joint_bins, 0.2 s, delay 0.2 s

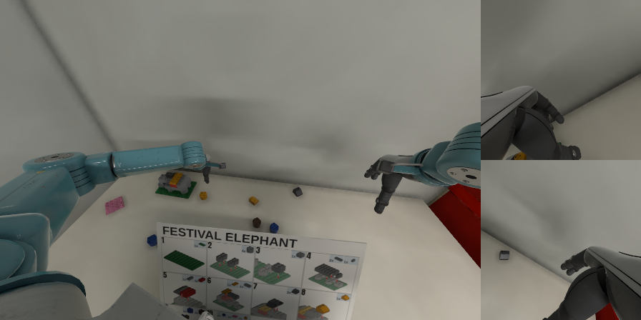R joints 100 47 -86 115 -121 81 -110, 526 -178 260, 0 0 -100, 100 0 0, 96, tips 15 -12 123, 21 106 124, 4 106 125. L joints 64 60 -73 107 34 -77 83, 528 349 94, 0 1 -100, -86 -51 0, 27, tips 16 -17 124, 15 -76 125, 7 -43 74. Torso joints 300. Base. Camera 149 33 584, 70 30 -65, 40 -92 0

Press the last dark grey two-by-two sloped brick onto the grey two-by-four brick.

128 128 128 128 128 128 128 255 128 128 128 128 128 128 128 128 128 135 118 119 118 142 157 85 72 128 128 128 128 128 128 128 128 128 129 128 128 128
